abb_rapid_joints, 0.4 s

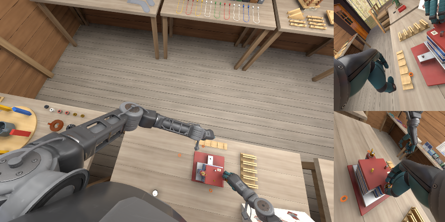R joints -42 70 -16 103 117 -17 -88, 234 -379 150, 0 1 -100, 60 80 1, 19, tips 13 30 124, 24 63 125, 7 65 126, -10 40 66. L joints 46 3 -97 68 31 -33 30, 411 -165 157, 0 0 -100, -51 86 0, 18, tips 17 -24 107, 17 -70 108, 6 -43 74, -10 -40 66. Torso joints 740. Base. Camera 208 24 996, 30 15 -94, 44 -90 0
T_ROB_R: MoveAbsJ [-41.7,70.0,-16.1,102.6,116.8,-17.0,-88.5], vmax, fine, tool0;
T_ROB_R: g_MoveTo 18.8;
T_ROB_R: Set_thumb [13.1,30.4,124.4];
T_ROB_R: Set_index [23.6,62.8,125.2];
T_ROB_R: Set_middle [7.0,65.4,126.0];
T_ROB_R: Set_ring [-10.0,40.2,66.3];
T_ROB_L: MoveAbsJ [46.0,3.1,-97.4,68.1,31.4,-33.5,29.6], vmax, fine, tool0;
T_ROB_L: g_MoveTo 18.0;
T_ROB_L: Set_thumb [17.4,-23.8,106.6];
T_ROB_L: Set_index [17.2,-70.1,107.9];
T_ROB_L: Set_middle [6.0,-43.4,74.1];
T_ROB_L: Set_ring [-9.7,-40.3,65.7];
Set_torso [739.5];
Set_base [0.0,0.0,0.0];

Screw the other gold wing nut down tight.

T_ROB_R: MoveAbsJ [-38.7,75.8,-29.4,108.8,129.2,12.8,-75.3], vmax, fine, tool0;
T_ROB_R: g_MoveTo 3.8;
T_ROB_R: Set_thumb [19.4,33.4,124.4];
T_ROB_R: Set_middle [6.3,60.0,124.0];
T_ROB_R: Set_ring [-10.0,40.2,66.6];
T_ROB_L: MoveAbsJ [46.0,3.1,-97.4,68.2,31.3,-33.6,29.6], vmax, fine, tool0;
T_ROB_L: g_MoveTo 17.9;
T_ROB_L: Set_thumb [18.0,-24.0,107.4];
T_ROB_L: Set_index [17.2,-70.1,107.8];
T_ROB_L: Set_middle [6.1,-43.4,73.6];
T_ROB_L: Set_ring [-9.8,-40.1,65.6];
